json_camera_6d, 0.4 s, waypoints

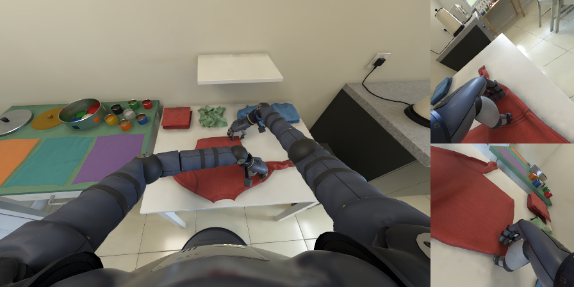R 125 -30 831, 0 60 80, -100 0 0, 31, tips 15 24 124, 21 70 125, 4 69 125, -13 71 122, -28 73 110. L 190 161 687, 0 60 80, -99 9 -6, 41, tips 15 -18 125, 21 -75 125, 4 -75 125, -12 -75 122, -28 -78 109. Base. Camera 662, 0 -60 -80
{"right": {"position": [0.125, -0.030, 0.831], "rotation": [-0.004, 0.801, -0.598, -1.000, -0.003, 0.003], "gripper": 0.031, "thumb": [0.015, 0.024, 0.124], "index": [0.021, 0.070, 0.125], "middle": [0.004, 0.069, 0.125], "ring": [-0.013, 0.071, 0.122], "little": [-0.028, 0.073, 0.110]}, "left": {"position": [0.190, 0.161, 0.687], "rotation": [0.106, 0.796, -0.596, -0.994, 0.086, -0.062], "gripper": 0.041, "thumb": [0.015, -0.018, 0.125], "index": [0.021, -0.075, 0.125], "middle": [0.004, -0.075, 0.125], "ring": [-0.012, -0.075, 0.122], "little": [-0.028, -0.078, 0.109]}, "base": [0.000, 0.000, 0.000]}

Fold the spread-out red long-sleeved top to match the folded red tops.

{"right": {"position": [0.124, -0.028, 0.833], "rotation": [-0.005, 0.800, -0.599, -1.000, -0.002, 0.006], "gripper": 0.025, "thumb": [0.015, 0.029, 0.124], "index": [0.021, 0.065, 0.125], "middle": [0.004, 0.065, 0.125], "ring": [-0.013, 0.066, 0.122], "little": [-0.027, 0.068, 0.110]}, "left": {"position": [0.189, 0.162, 0.690], "rotation": [0.106, 0.795, -0.597, -0.994, 0.085, -0.064], "gripper": 0.034, "thumb": [0.015, -0.024, 0.125], "index": [0.021, -0.070, 0.125], "middle": [0.004, -0.070, 0.125], "ring": [-0.012, -0.070, 0.122], "little": [-0.028, -0.074, 0.109]}, "base": [0.000, 0.000, 0.001]}
